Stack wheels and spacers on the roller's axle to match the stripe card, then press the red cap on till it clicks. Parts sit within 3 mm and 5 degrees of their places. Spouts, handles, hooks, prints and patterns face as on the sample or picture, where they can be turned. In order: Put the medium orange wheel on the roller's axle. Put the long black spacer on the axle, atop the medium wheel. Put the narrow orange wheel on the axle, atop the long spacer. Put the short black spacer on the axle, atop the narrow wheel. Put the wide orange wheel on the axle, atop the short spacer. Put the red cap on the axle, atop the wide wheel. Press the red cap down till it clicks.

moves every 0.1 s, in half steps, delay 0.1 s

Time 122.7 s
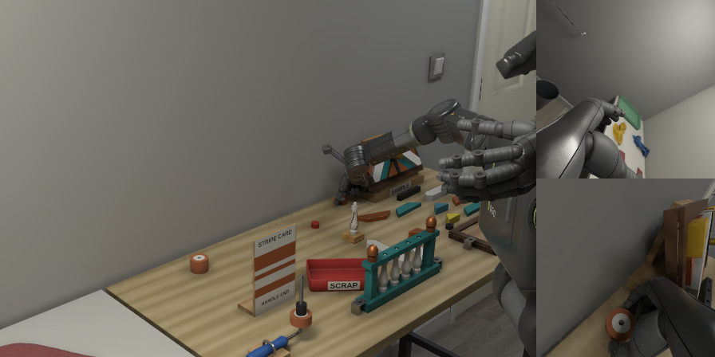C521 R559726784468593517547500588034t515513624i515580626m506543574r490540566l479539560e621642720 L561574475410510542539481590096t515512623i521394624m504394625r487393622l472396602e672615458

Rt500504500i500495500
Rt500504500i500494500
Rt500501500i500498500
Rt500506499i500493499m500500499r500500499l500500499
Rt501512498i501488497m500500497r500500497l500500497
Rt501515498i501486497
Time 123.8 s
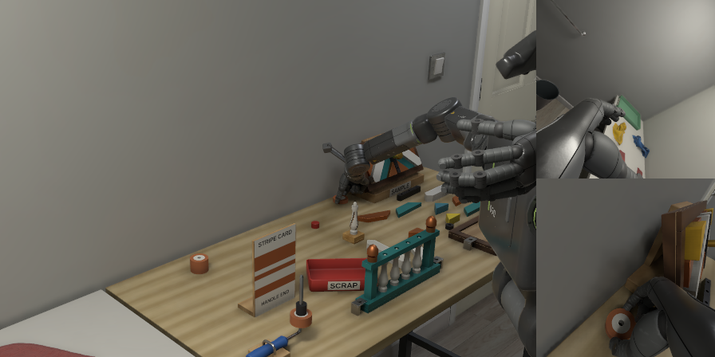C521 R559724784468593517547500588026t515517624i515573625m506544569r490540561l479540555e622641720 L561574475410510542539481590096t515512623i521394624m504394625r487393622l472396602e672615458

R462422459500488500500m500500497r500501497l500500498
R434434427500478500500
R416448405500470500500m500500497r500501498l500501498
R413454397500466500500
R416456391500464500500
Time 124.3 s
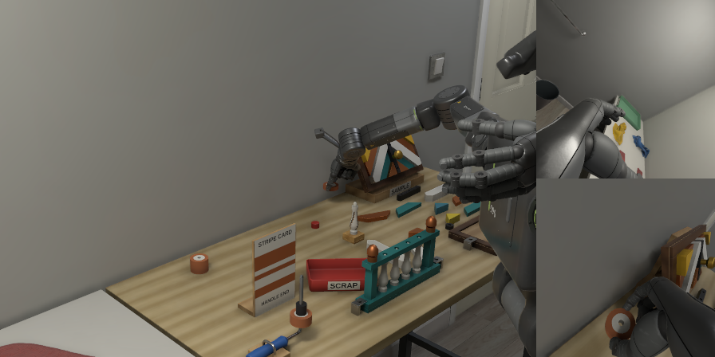C521 R547708772466593513535500594026t515517624i516573625m506544565r490541558l479540552e624633721 L562574475409509541539481590096t515512623i521394624m504394625r487393622l472396602e672615458

R417458387500462500500m500501499r499501499l500501499
R424460385500462500500
R428460384499464501500
R432460379499464501500m500501499r500502499
R436460378500462500500
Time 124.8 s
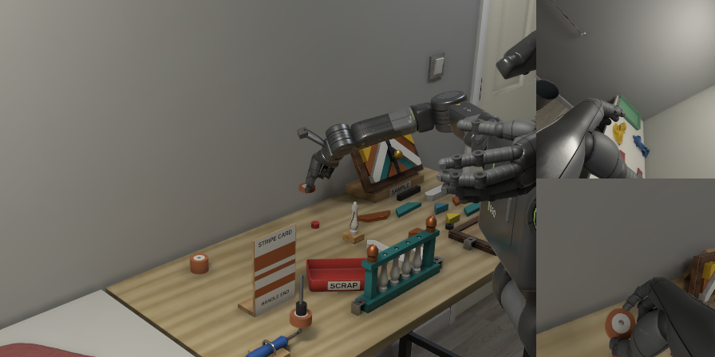C521 R528698743463593502504500600027t515517624i516573625m506544563r490542556l478542551e621637721 L561574475410510542539481590096t515512623i521394624m504394625r487393622l472396602e672615458

R440462373500460500500
R446462373500460500500e464524491
R452462370499460499500
R456460368497460500500
R463462367499458501500
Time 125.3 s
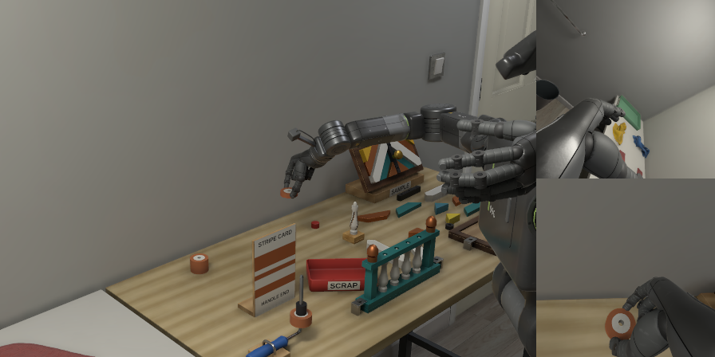C521 R513687708466593488467500594027t515517624i516573625m506545562r490543556l478542551e610645718 L561574475410509541539481590096t515512623i521394624m504394625r487393622l472396602e672615458

R467462368500458500500
R471460367500458500500
R476460365500458500500
R484460365499458501500
R488460363497458500500
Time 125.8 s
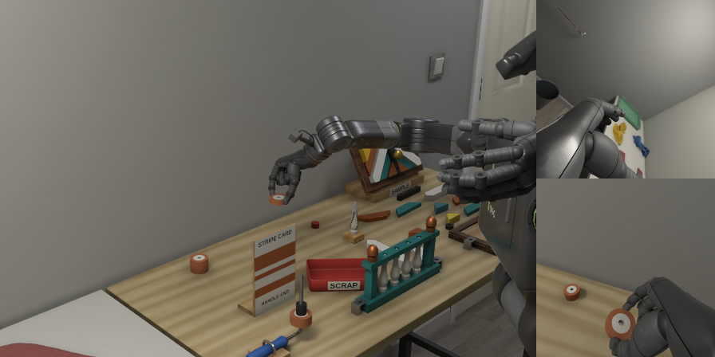C521 R507679677471593478439500579027t515517624i516573625m506545562r490543556l478542551e599651713 L561574475410509542539481590096t515512623i521394624m504394625r487393622l472396602e672615458

R495466364499456499500
R500476363500454500500
R505486363500454500500
R511492360499454501500
R518500361497454500500
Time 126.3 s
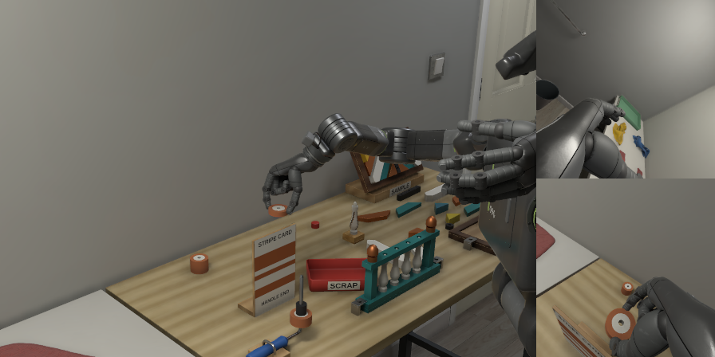C521 R507671638483593467411500546027t515517624i516573625m506545562r490543556l478542551e581656700 L561574475410509541539481590096t515512623i521394624m504394625r487393622l472396602e672615458

R522508362499452499500
R528514365500452500500
R532522369500454500500
R532528390497460500500e471530446
R527532413497468500500
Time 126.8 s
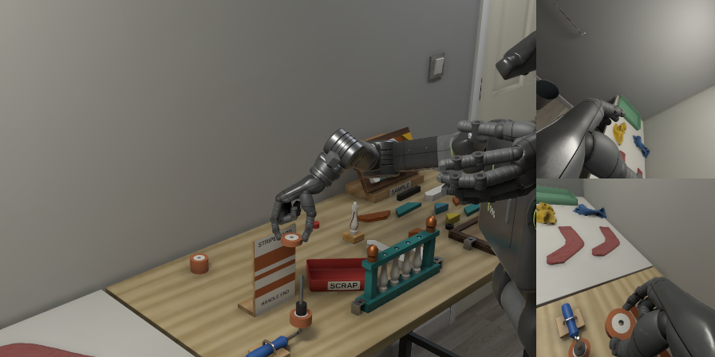C521 R514674607496593464401500512027t515517624i516573625m506545562r490543556l478542551e571659689 L561574474410509541539481590096t515512623i521394624m504394625r487393622l472396602e672615458

R518534448497480500500
R508532477
R501522496500498500500
hold
hold
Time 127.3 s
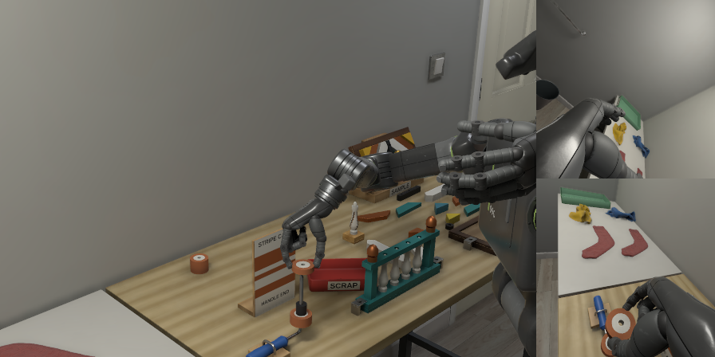C521 R518681594502593463400500496027t515517624i516573625m506545562r490543556l478542551e569665683 L561574474410509542539481590096t515512623i521394624m504394625r487393622l472396602e672615458

hold
hold
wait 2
R500500506
R499500507
hold
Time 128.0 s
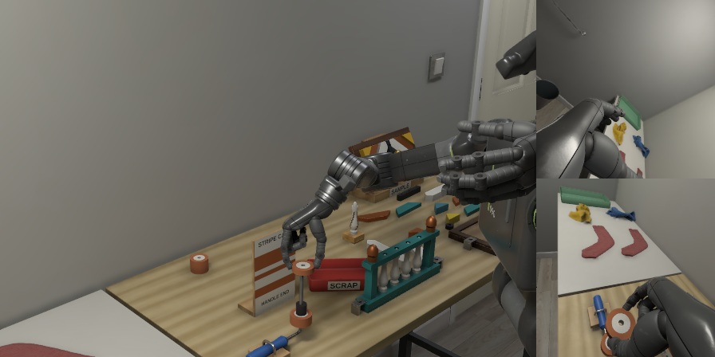C521 R518681594501593463400500496027t515517624i516573625m506545562r490543556l478542551e569665683 L561574474410509542539481590096t515512623i521394624m504394625r487393622l472396602e672615458

R499500504
hold
hold
R499504501
R496510502
R494512503
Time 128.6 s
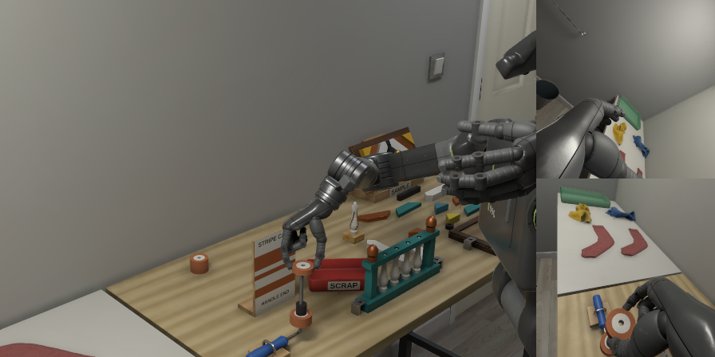C521 R518682595501593463400500496027t515517624i516573625m506545562r490543556l478542551e569665683 L561574474410509542539481590096t515512623i521394624m504394625r487393622l472396602e672615458

R494512503501500499500
R497512503
R499514501
R499520501
R499528501
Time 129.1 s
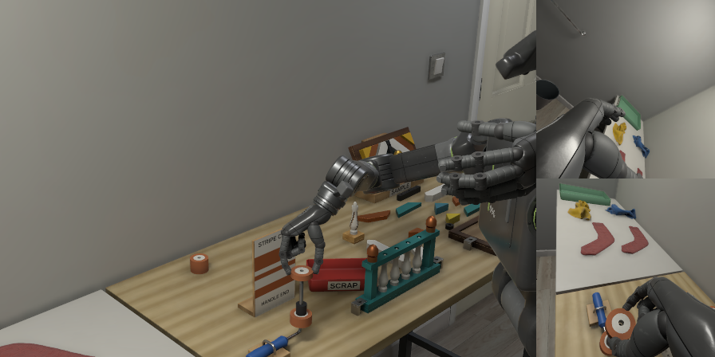C521 R517685595502593463400500496027t515517624i516573625m506545562r490543556l478542551e570666683 L561574474410509542539481590096t515512623i521394624m504394625r487393622l472396602e672615458

R499542501
R499556504
R500564503
R500558503
R499540501
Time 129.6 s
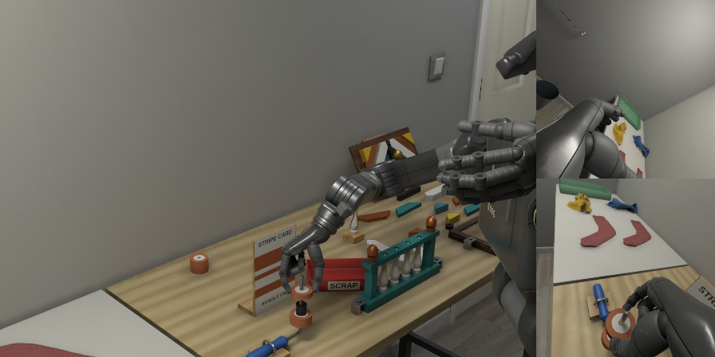C521 R518698595502593463400501496027t515517624i516573625m506545562r490543556l478542551e574671684 L561574474410509542539481590096t515512623i521394624m504394625r487393622l472396602e672615458

R497524503
R499510501
R499504501
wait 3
Rt500511498i501489498
Rt500504500i500496500
R499500501499502499500t500499500i500501500
R499498504t500499500i500501500
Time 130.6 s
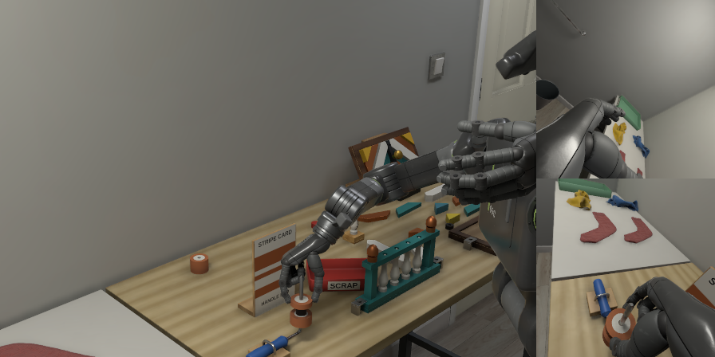C521 R517702595502593463400500496028t515517624i515574625m506545562r490543556l478542551e575673684 L561574474410509542539481590096t515512623i521394624m504394625r487393622l472396602e672615458

R499488504t500499500i500502500
R497472509t500498500i500502500
R496446519500498500500t500495500i500506500m500499502r500499501l500499501
R497424533t500495500i500507500m500499505r500499502
R493408548500502500500m500500506r500498506l501498505
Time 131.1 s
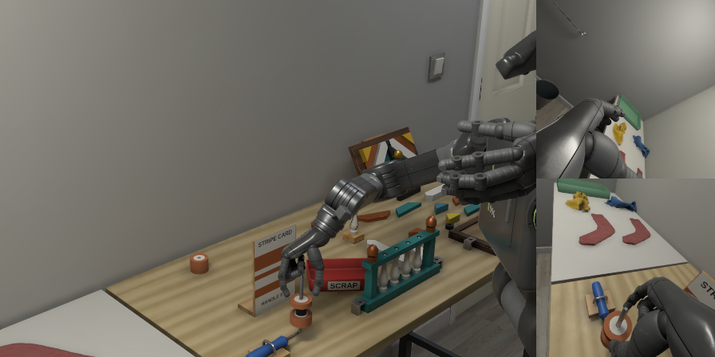C521 R517697596502593463400501496033t515513624i515578626m506545563r490543556l478541551e574671685 L561574474410509542539481590096t515512623i521394624m504394625r487393622l472396602e672615458

R489406564500508500500t500499500m500500506r500499504l501499504e503454535
R480414586500520500500m500500506r500499507l501498504e513458539
R474428607500532500500m500499505r500499505l500500504
R474450621501540499500r500499503
R476470628501546499500r500500502l501500502
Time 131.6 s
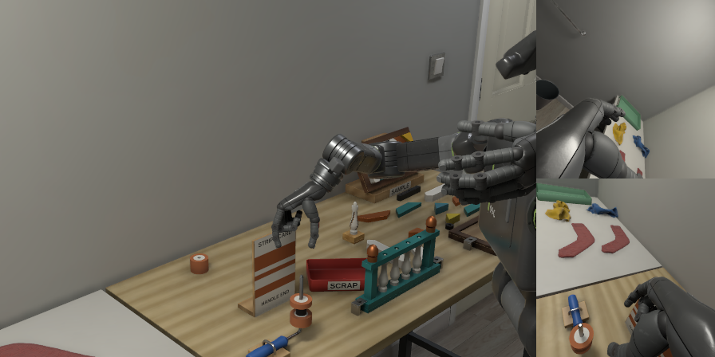C521 R514676614497593463400501509038t515510624i515583626m506544573r490540564l479539557e576659695 L561574474410509542539481590096t515512623i521394624m504394625r487393622l472396602e672615458

R485490634501548499500m500500501l501500501
R493500639501550499500
R505506641501548499500
R515510642500548500500
R525516638501548499500
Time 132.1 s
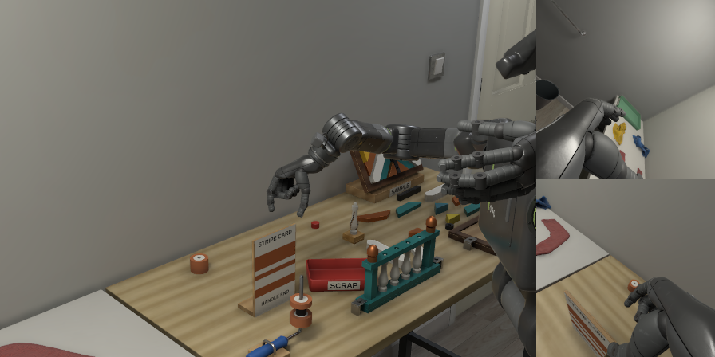C521 R511673651483593468414501551038t515510624i515583626m506544574r490540566l479539559e595651711 L561574475410509542539481590096t515512623i521394624m504394625r487393622l472396602e672615458

R532518636501548499500
R541520632501548499500
R552522628503548500500
R562522624501548499500
R569522619501548499500
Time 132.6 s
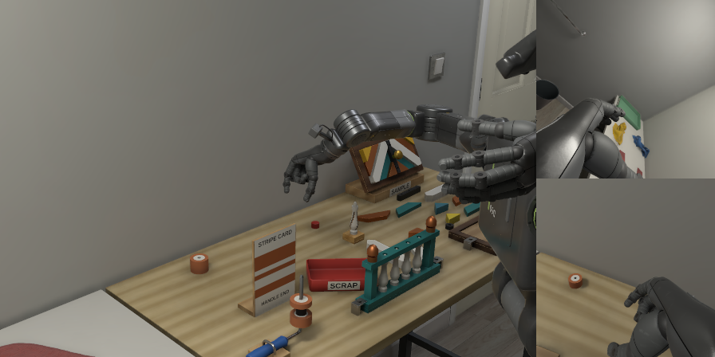C521 R520677682472593477439501579038t515510624i515583626m506544574r490540566l479539559e612641719 L561574475410509542539481590096t515512623i521394624m504394625r487393622l472396602e672615458

R577520613501548499500
R586522607501548499500
R593520600500550497500
R599522593500550497500
R605522581500550497500e560434482
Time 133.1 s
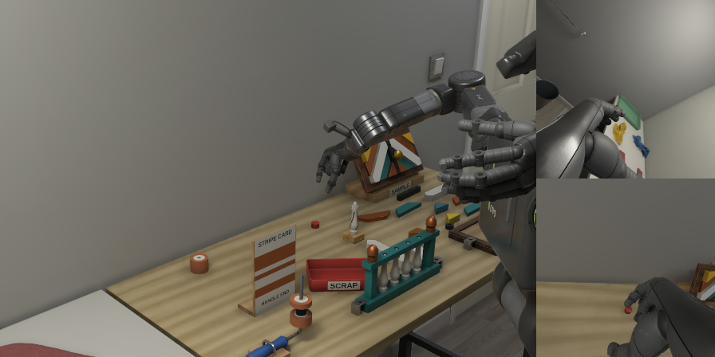C521 R540683711466594491477501597038t515510624i515583626m506544574r490540566l479539559e633620720 L562574475410509542539481590096t515512623i521394624m504394625r487393622l472396602e672615458

R609522574501548499500e553442478
R614522565501548499500e552448477
R619524557500548497500
R623528547500550497500
R623530538500550497500
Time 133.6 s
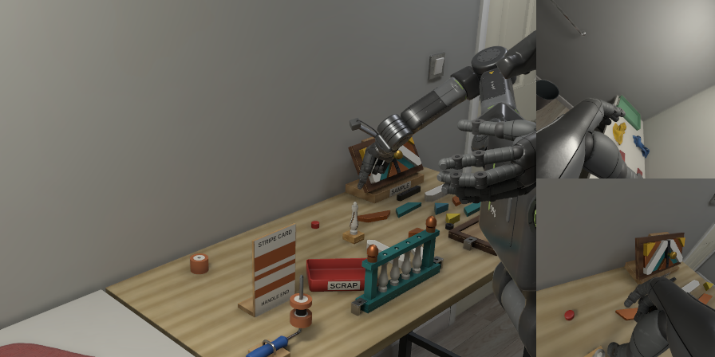C521 R572689731466594507524501597038t515510624i515583626m506544574r490540566l479539559e649603714 L562574475410509542539481590096t515512623i521394624m504394625r487393622l472396602e672615458

R624532525500550497500
R624534517500550497500
R622536507500548497500e525486485
R622536499500548497500e522492488
R618538487500550497500e518496492
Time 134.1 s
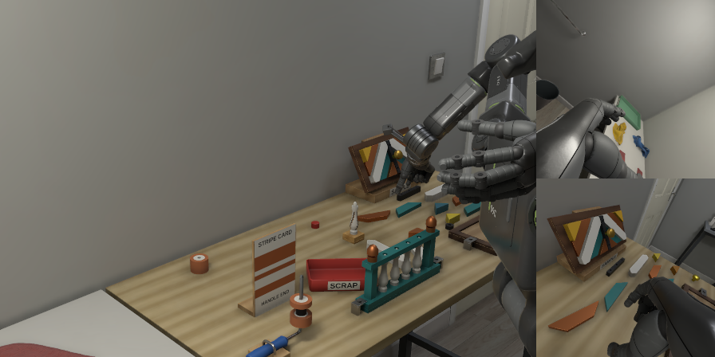C521 R601697737472594519559501581038t515510624i515583626m506544574r490540566l479539559e654598710 L561574475410509542539481590096t515512623i521394624m504394625r487393622l472396602e672615458

R614542481500548497500e511500497
R593546483500538497500e503510503
R570548489500528497500
R539542496
R518532501499506499500
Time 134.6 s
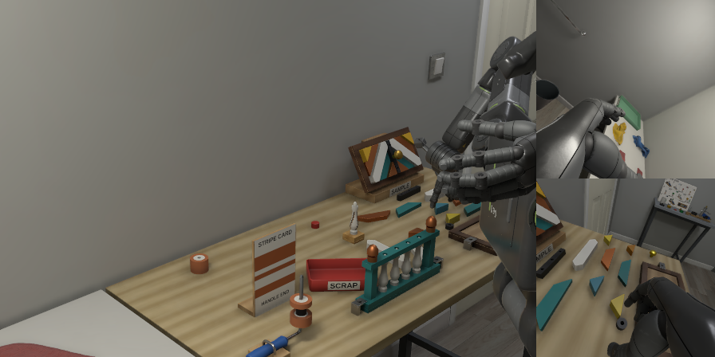C521 R627708734482594527583500555038t515510624i515583626m506544574r490540566l479539559e656600710 L562574475410509542539481590096t515512623i521394624m504394625r487393622l472396602e672615458

R504516501
R500506500
hold
hold
hold
hold
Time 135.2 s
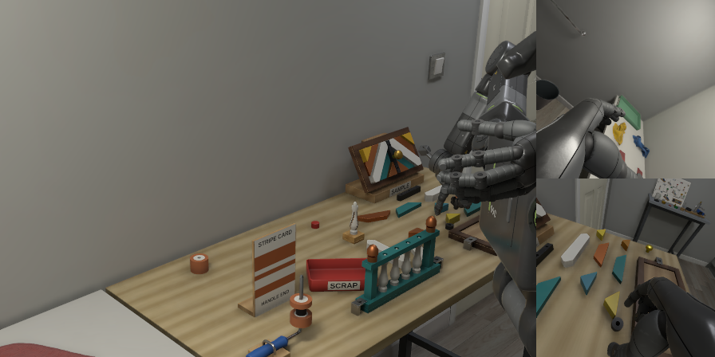C521 R630713734483595527585500553038t515510624i515583626m506544574r490540566l479539559e654602712 L561574475410509542539481590096t515512623i521394624m504394625r487393622l472396602e672615458

hold
R497498497
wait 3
R501504501500504500500t500505500i500495500
R507512504500508500500
R514524508501514501500t500505500i500495500
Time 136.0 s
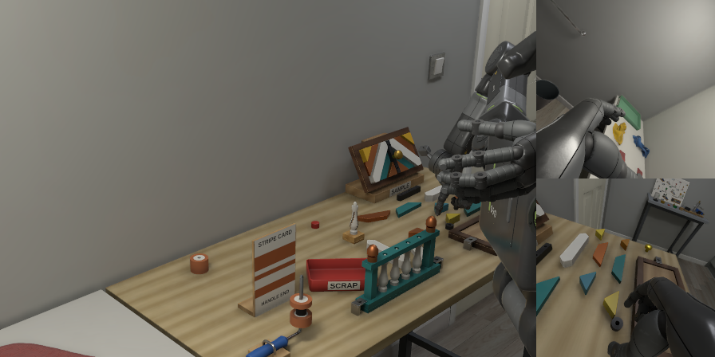C521 R630713734483595527586500552035t515513624i515581626m506544574r490540566l479539559e654602712 L561574475410509542539481590096t515512623i521394624m504394625r487393622l472396602e672615458

R517534511501518501500t500504500i500495500
R513542509500514500500t500504500i500495500
R506542505i500495500
R501538501501502499500t500504500i499494500
R500528500t500504500i499494500
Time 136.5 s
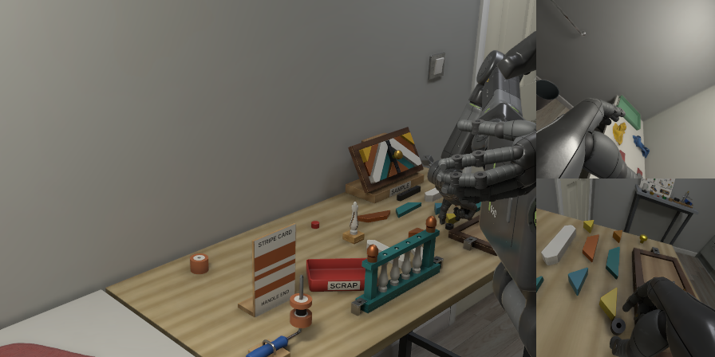C521 R634724736486594530590500543024t515519624i515572626m506544574r490540566l479539559e649610716 L561574475410509542539481590096t515512623i521394624m504394625r487393622l472396602e672615458

R499516499t500504500i500494500
R499504499t500504500i500493500
Rt500504500i501494500
Rt500504500i501493500
Rt500504500i501493500
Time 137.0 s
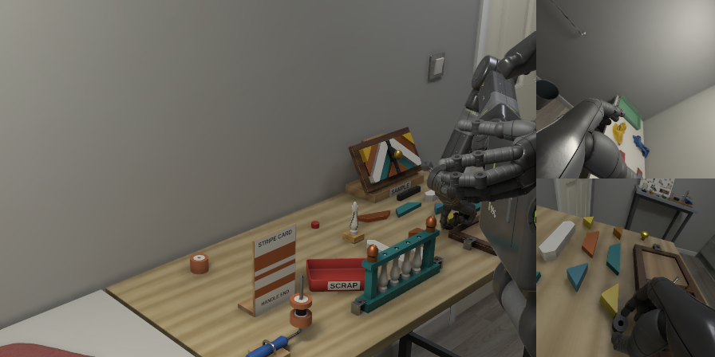C521 R634726736486594530590500543014t515524624i515563626m506544574r490540566l479539559e647612717 L561574475410509542539481590096t515512623i521394624m504394625r487393622l472396602e672615458

Rt500505500i500493500
Rt500505499i500494498m500500499r500500499
Rt501511497i502490496m500500497r500500497l500500498
Rt501516496i502486494
Rt501515496m500500497r500500497l501500497
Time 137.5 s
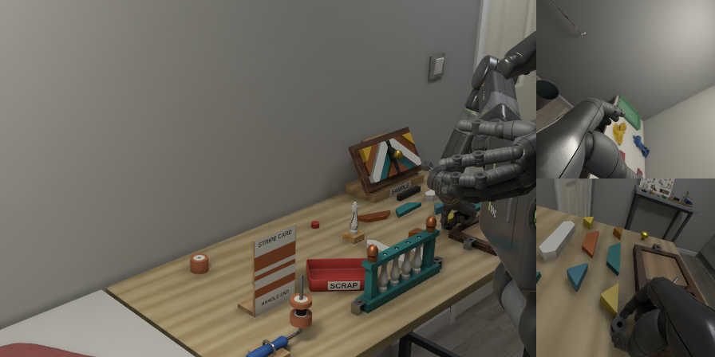C521 R634726736486594530590500543011t515526624i516560626m506544572r490540564l479539558e647612717 L561574475410509542539481590096t515512623i521394624m504394625r487393622l472396602e672615458

Ri502487496m500500497r500500497
R497492500t501508498i501494498m500500497r500500497l501501498
R497478500m500500497r500500497l500500498
R494456500i501492498m500500497r500500497l500500498
R486432500500496500500m500500497r500501498l500501498e543454474
